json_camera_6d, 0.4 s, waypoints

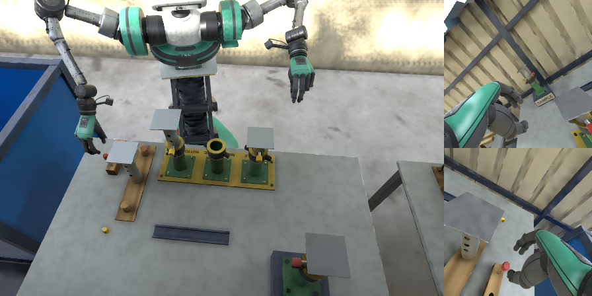R -496 -8 1109, 14 64 76, -25 76 -60, 40, tips 15 19 125, 24 74 125, 6 74 126, -10 40 66, -22 39 59. L 258 -181 966, 3 90 43, -1 -43 90, 34, tips 15 -22 125, 24 -72 126, 6 -71 126, -10 -40 66, -22 -39 60. Base. Camera 1074, -1 -58 -81
{"right": {"position": [-0.496, -0.008, 1.109], "rotation": [0.959, 0.106, -0.263, -0.249, 0.761, -0.600], "gripper": 0.040, "thumb": [0.015, 0.019, 0.125], "index": [0.024, 0.074, 0.125], "middle": [0.006, 0.074, 0.126], "ring": [-0.010, 0.040, 0.066], "little": [-0.022, 0.039, 0.059]}, "left": {"position": [0.258, -0.181, 0.966], "rotation": [-1.000, 0.031, -0.001, -0.014, -0.429, 0.903], "gripper": 0.034, "thumb": [0.015, -0.022, 0.125], "index": [0.024, -0.072, 0.126], "middle": [0.006, -0.071, 0.126], "ring": [-0.010, -0.040, 0.066], "little": [-0.022, -0.039, 0.060]}, "base": [0.000, 0.000, 0.000]}

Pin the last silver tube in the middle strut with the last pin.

{"right": {"position": [-0.500, 0.010, 1.122], "rotation": [0.944, 0.153, -0.293, -0.297, 0.782, -0.548], "gripper": 0.040, "thumb": [0.015, 0.019, 0.125], "index": [0.024, 0.075, 0.125], "middle": [0.006, 0.074, 0.126], "ring": [-0.010, 0.040, 0.065], "little": [-0.021, 0.040, 0.058]}, "left": {"position": [0.258, -0.181, 0.966], "rotation": [-1.000, 0.030, -0.001, -0.014, -0.429, 0.903], "gripper": 0.034, "thumb": [0.015, -0.022, 0.125], "index": [0.024, -0.072, 0.126], "middle": [0.006, -0.071, 0.126], "ring": [-0.010, -0.040, 0.066], "little": [-0.021, -0.039, 0.060]}, "base": [0.000, 0.000, 0.000]}
